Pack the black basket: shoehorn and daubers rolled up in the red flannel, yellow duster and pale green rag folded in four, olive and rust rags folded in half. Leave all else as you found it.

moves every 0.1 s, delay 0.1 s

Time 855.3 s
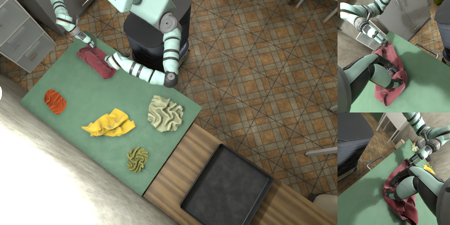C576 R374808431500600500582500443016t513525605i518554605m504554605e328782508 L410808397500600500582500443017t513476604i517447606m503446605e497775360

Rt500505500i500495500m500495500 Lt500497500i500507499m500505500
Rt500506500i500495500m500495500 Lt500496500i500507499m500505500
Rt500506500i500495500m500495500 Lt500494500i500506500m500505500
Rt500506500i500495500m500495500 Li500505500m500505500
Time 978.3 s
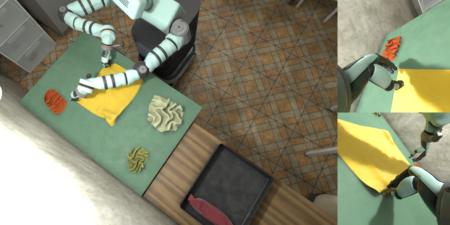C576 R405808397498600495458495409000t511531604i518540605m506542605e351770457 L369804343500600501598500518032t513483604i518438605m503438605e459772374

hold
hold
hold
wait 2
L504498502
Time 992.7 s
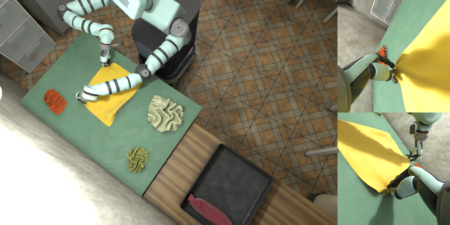C576 R402808399498600496459496409000t511531604i518540605m506542605e349770461 L372807340490597476592500462000t515449598i518439604m505472599e461776371

R492498508501499499500 L493499510497498501500e496498504
R492498508502499500500 L494498510497499502500
R492498508502499500500 L494498509497499502500
R492498508501499500500 L494499509498498501500
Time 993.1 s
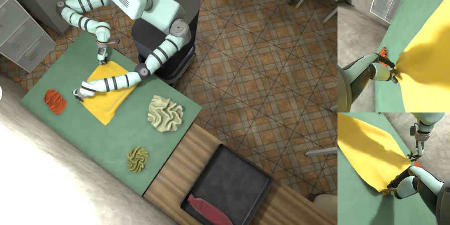C576 R398808402499600498461498408000t511531604i518540605m506542605e347770468 L368807343489595471593500464000t515449598i518439604m505472599e460776372

R491498508501498500500 L494498509498498501500
R491498508 L493498509498499501500
R492498508502499499500 L493498510497499501500
R492498508502499499500 L494499510497498501500t502484489
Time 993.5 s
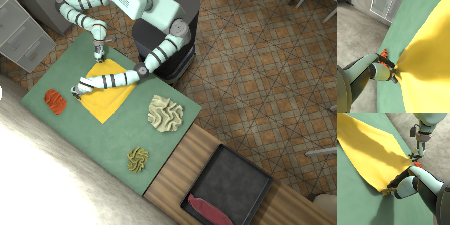C576 R394808405500600500463500407000t511531604i518540605m506542605e344770475 L363807347489594468594500466000t515449598i518439604m505472599e458776374

R492498508501499500500 L494499509497498501500
R492498508501499500500 L494498509498498501500
R492498508502499500500 L494498509498498501500
R492499507502499500500 L494498508497499501500
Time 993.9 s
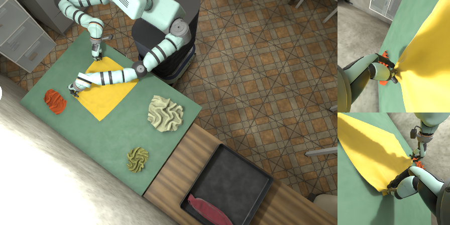C576 R390808409500600502464502407000t511531604i518540605m506542605e343770481 L360807350489593464595500469000t515449599i518438604m505472599e456775377

R493499506501499500500 L495498508498499501500
R495498505501499500500 L497499506498499501500
hold
R501498500500500500500 L502498502
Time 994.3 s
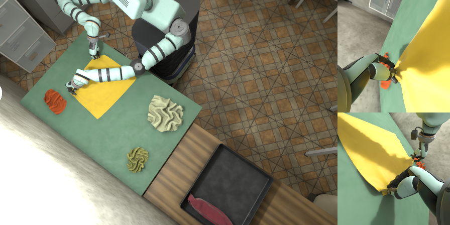C576 R387808411501600504466504406000t511531604i518540605m506542605e342769485 L357807353488591461596500471000t515449599i518438604m505472599e454775378

L503498501
hold
hold
R505494498 L505495499501500500500
R509489496500500501500 L507491497502500500500
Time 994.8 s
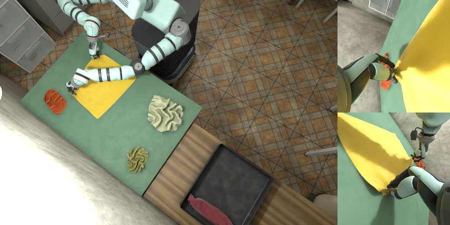C576 R387807411501600503466504406000t511531604i518540605m506542605e343769484 L357807353488591461596500471000t515449599i518438604m505472599e454775378

R512486494501500502500 L509488496503499501500
R513484492501500502500 L511487495504499501500
R513483491501500502500 L511487494504499500500
R514483492501500502500 L510487494503499500500
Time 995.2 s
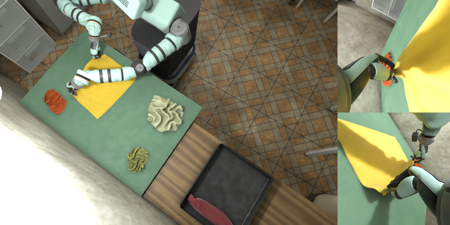C576 R391802408498600505466504406000t511531604i518540605m506542605e344764476 L360803350488593465596502472000t515449599i518438604m505472599e457773375

R514483492500500502500 L510486495503499500500
R514484491500500502500 L511486494504500500500
R515485491501500503500 L511487493504500501500
R516485491501500503500 L511488494504499501500
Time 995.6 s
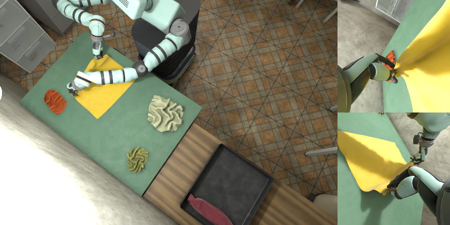C576 R397795404495600506465504406000t511531604i518540605m506542605e348758467 L364797347489595470596503473000t515449599i518438604m505472599e459771373

R516486490501501504500 L512488494504499501500
R517487490501502504500 L512488493503499501500t502484489
R517487490501502504500 L511489493503499501500
R517488490502501504500 L512490494504500501500
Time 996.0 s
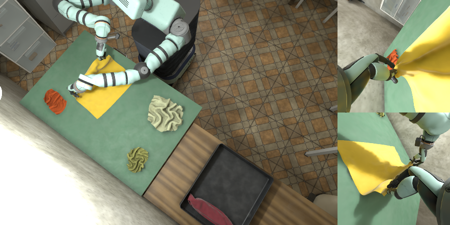C576 R404790400489599508463503407000t511531604i518540605m506542605e355750457 L368793344487596475596506474000t515449599i518438605m505472599e462770370

R518490490502501504500e518489478 L512490494504500502500i499518495
R518492489501502505500e520491477 L512492492504499502500
R518494488501502505500e522492477 L513495492504499502500
R519497489502502506500e523491478 L514496492504499502500
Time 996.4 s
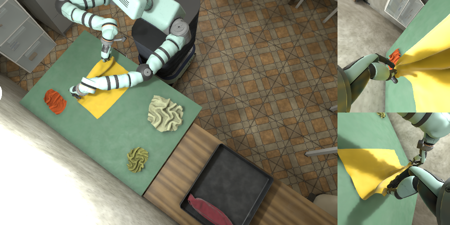C576 R411786395483598511461503408000t511531604i518540605m506542605e364744447 L372790341485597481596510475000t514449599i517438605m505472599e466770367

R519502489503503506500e524493478 L514498492504499502500
R518505489503503506500 L514501491503499503500
R517507489502502506500 L513503492503500503500
R517508490502502506500 L513505492504500503500
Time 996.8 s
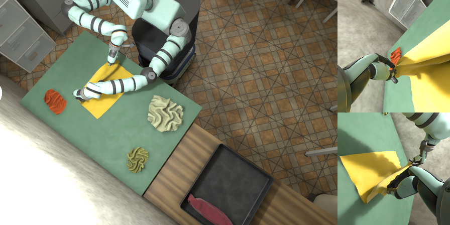C576 R418788389474595517456504410000t511531604i518540605m506542605e376740438 L378790336482597486596515477000t514449599i517438605m505472599e471774363

R516509491502503506500 L512506493503499503500
R515511491502503506500 L512508493503499502500
R514513492503502506500 L511510493503500502500
R513514492503502506500 L510511494502501502500
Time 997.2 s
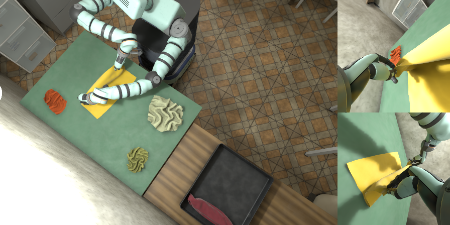C576 R425793385466592522452503412000t511531604i518540605m506542605e388739431 L382794333478597491596520479000t514449599i517438605m505472599e476779360

R512514493502502505500e521513485 L509511495502500502500
R511513494502502504500 L508511496502500502500
R508511496502501504500 L507509497
R506508498501501503500 L505507498501500501500
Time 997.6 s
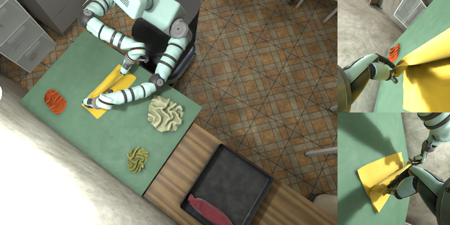C576 R430800381460588527449503414000t511531604i518540605m506542605e397742426 L386800330475597494595523479000t514449599i517438605m505472599e480783359

R503504499 L503502499
hold
hold
hold
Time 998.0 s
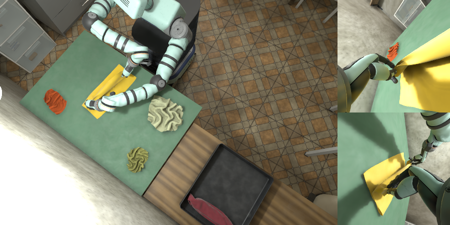C576 R431802381458587528449503414000t511531604i518540605m506542605e399743425 L387801329474596495595524479000t514449599i517438605m505472599e481784359

hold
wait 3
R502501501500498500500 L502501500500501500500
R504503499500497500500 L504503498500502500500
R505505498500496500500 L504504498501502500500
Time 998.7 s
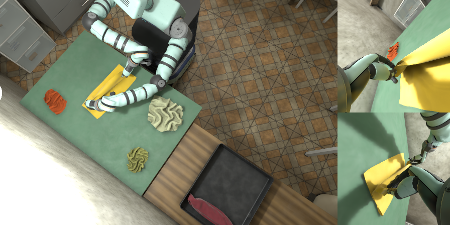C576 R431803380458587527450503413000t511531604i518540605m506542605e399744425 L387802328474596495595524478000t514449599i517438605m505472599e480784359

R506505499500496500500 L504503497501502500500
R506505499500496500500 L505503497501503499500
R505505499500496500500 L505503497
R505505499500496500500 L504504498501502500500
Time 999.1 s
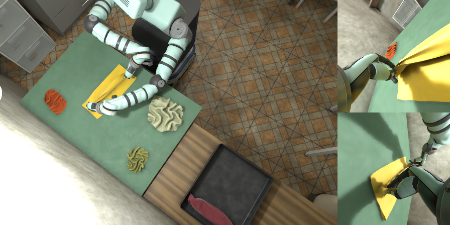C576 R434805379456586525456503410000t511531604i518540605m506542605e399747424 L389804326475597498594524475000t514449599i517438605m505472599e480784360

R505504499500496500500 L504503498501502500500
hold
L501499502
hold
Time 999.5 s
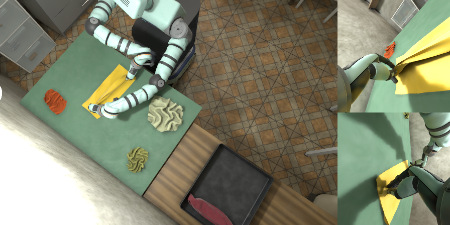C576 R435807378455586523460503409000t511531604i518540605m506542605e400749423 L390806325475597500593524473000t514449599i517438605m505472599e479784360

hold
hold
R500499501499496498500 L503499501498499499500
R501498501498491496500e482519500 L505500500497498497500t501494496i500514497m499493503
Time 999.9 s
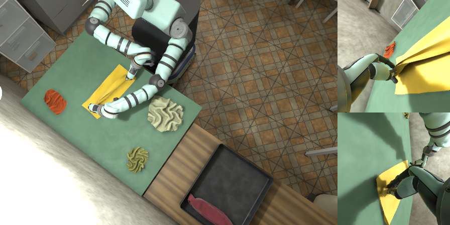C576 R435807378456587521462503408000t511531604i518540605m506542605e398750423 L391806325475597498594523474000t514449599i517438605m505472599e480784360

R500498502498489495500 L506500499497497496500t499515504i500508500m498480506
R500499502498488494500 L506500498496496496500t499526505i501504500m497470507
R501498502498488494500 L506499498496497496500t499526505m499479504e504495498
R501498502499488494500 L507500498496497496500t499527503i500499501m501485501e502495499
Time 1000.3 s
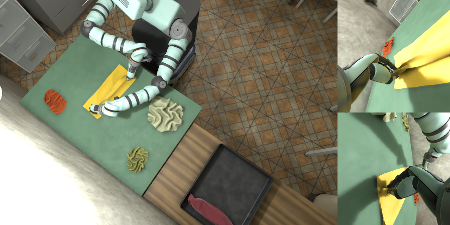C576 R436807378461591511479503402000t511531604i518540605m506542605e389758424 L393807323481598492596516477012t514469603i518442605m502447606e483784358

R500498502499488494500 L506499498497497496500t499513501i500499501m502492499e500497500
R500499502499488494500 L506500498498498496500t499505500m501494499e499497500
R500499501498488494500 L507500497498498496500m501496499e499498500
R500498501498488495500 L507499497498498497500
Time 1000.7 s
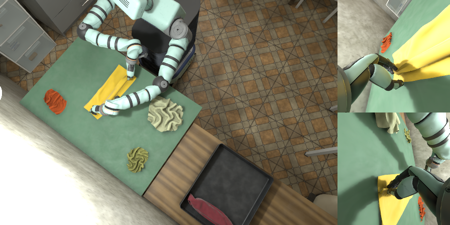C576 R436807378468595503498502400000t511531604i518540605m506542605e381767427 L396808321488598488598510481028t513481604i518440606m504440605e485783357

R500499502498489495500 L507499498498499498500t500499500m500498500
R500499502499491495500 L508499497i499502499
R500499501500492495500 L508499496500500499500m500500501
R500499501501493496500 L507498496
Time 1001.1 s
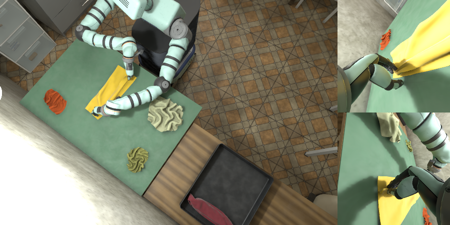C576 R436807378475597497513500401000t511531604i518540605m506542605e376774430 L399808319490599486598507481028t513480604i518441605m504439604e486783356

R500498501501494496500 L507497496m500501501
R500498501500494496500 L508498497
R500499501500493496500 L508497497m500501501
R500498501500493496500 L507495497500499500500
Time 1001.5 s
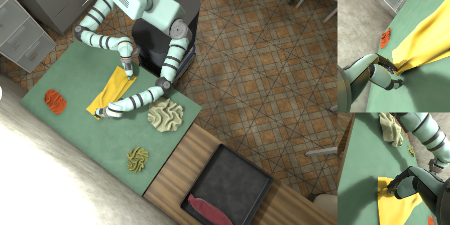C576 R436807377481598496523500403000t511531604i518540605m506542605e373778433 L402808317490599486598507481027t513480604i518442605m504440605e488783355

R500499502501495497500 L506493499500498500500m500501500
R500499502501496498500 L506492500500498500500
R500499501500496499500 L505491501499498500500
R500498501500496499500 L505491501500498500500m500501500
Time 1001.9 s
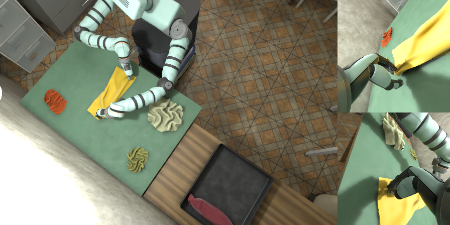C576 R436807377485599495530500405000t511531604i518540605m506542605e371781434 L405805316490598485598507484026t513480604i517442605m504441605e491782355

R500498501500497499500 L505490501500498500500
R500498501500497498500 L504490502500498500500i500499500
hold
Li500499501
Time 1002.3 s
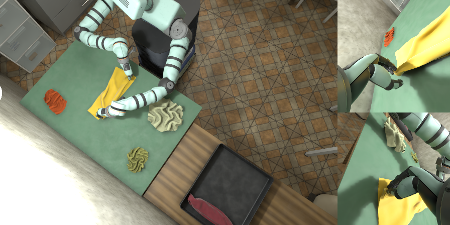C576 R436807377487599495534500406000t511531604i518540605m506542605e371782435 L406803316491599485599507487026t513480604i518442605m503441606e492781354

hold
hold
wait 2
L500497501m500500499
L499497501i500500499
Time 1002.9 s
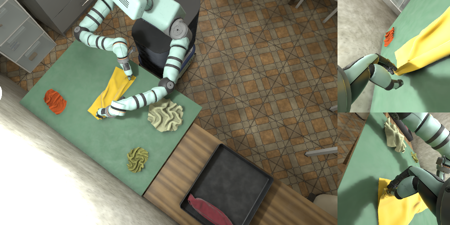C576 R436807377487599495534500406000t511531604i518540605m506542605e371782435 L406803316491599486599507487026t513480604i518441606m503442606e492781354

hold
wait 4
Lm500500501
L500498501
hold
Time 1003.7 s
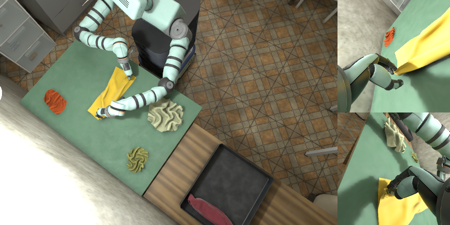C576 R436807377487599495534500406000t511531604i518540605m506542605e371782435 L406802316491599486599507487026t513480604i518441605m503442605e492781354

hold
Lm500499500
hold
Li501500501
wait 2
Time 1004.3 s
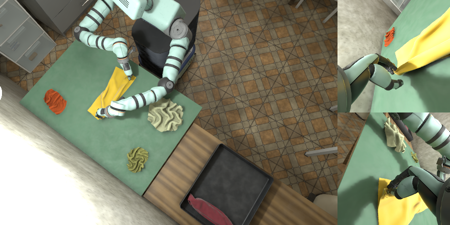C576 R436807377487599495534500406000t511531604i518539605m506542605e371782435 L406802316491599486599507487027t513480604i518441606m503441605e492781354

Li500501500
hold
Li499500499
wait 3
Lm500501500
Li500501500
hold
hold
R498493503501502500500 L497494504
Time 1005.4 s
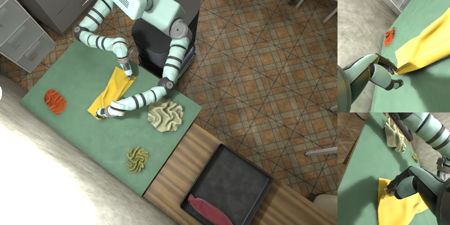C576 R436807377487599495534500406000t511531604i518539605m506542605e371782435 L406802316491599486599507487026t513480604i518442605m503442605e492781354

R495488505501504500500 L494489507499500500500i500500501
R492484507500505501500 L492486509m500499500
R491482507500506501500 L491485510498500500500
R491482507501507500500 L490485510
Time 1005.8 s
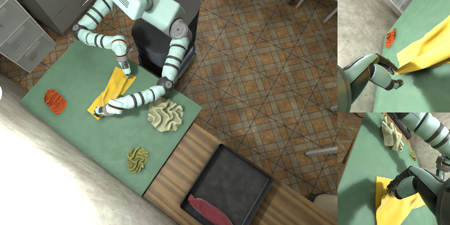C576 R433801380486599497527501404000t511531604i518540605m506542605e369776436 L402798319491598484599507487026t513480604i518441606m503441605e489778355

R492482507501507500500 L490485510499500500500
R492481507501507500500 L491484509499500500500i500500499
R492481507501507500500 L491484509
R491482507501506500500 L490484510499500501500
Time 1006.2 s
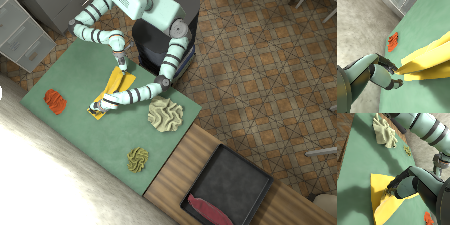C576 R430795382486599499518502402000t511531604i518540605m506542605e367767437 L398792322491598483599507486026t513480604i518442606m503441605e485774356

R491482507501506500500e497488505 L490485510498500501500
R491482507501507501500e497488505 L490485510i499500500
R491484507501508501500 L490486511499500500500
R490488508500508501500 L488491512498500500500
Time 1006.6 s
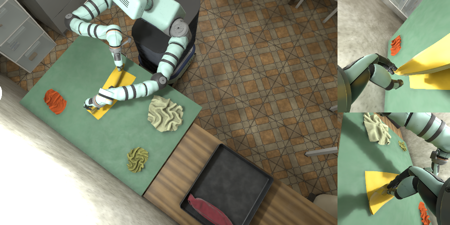C576 R426788385486599502508503400000t511531604i518540605m506542605e365760440 L393786325490598481599507486026t513480604i517441605m503441605e481771358

R488491509500509501500 L486495513498500500500
R488495509500509501500 L485497514498500499500i500501500
R488497510500509501500 L486499513498499499500
R488497510501510501500 L486499514498499500500
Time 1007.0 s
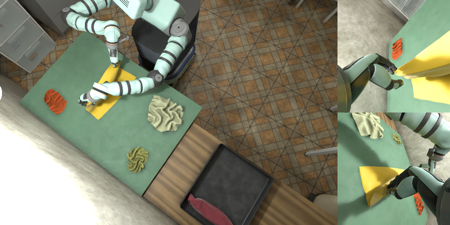C576 R420785388485599504494503400000t511531604i518540605m506542605e363754444 L387785330492597478599505486026t513480604i517441605m503441605e476769360

R488497510501510501500 L485499514498500500500
R488497509500509501500 L485499514498500500500i501500500
R488497509500509501500 L486500514498500500500
R489498509500510501500 L486500514498500499500
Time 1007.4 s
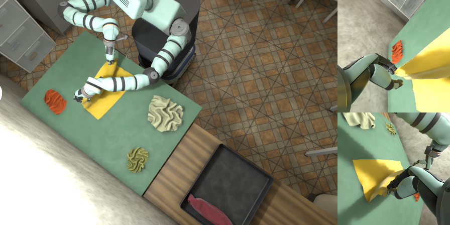C576 R415785392485599507480504402000t511531604i518540605m506542605e361749449 L380785336492597476599505487026t513480604i518442605m503441605e470768364

R492499507500511502500 L488501512498500500500
R501502501501509504500 L495502506500501502500
R510504494503507506500 L504503499502501503500
R516505490503505507500 L509504495503501504500
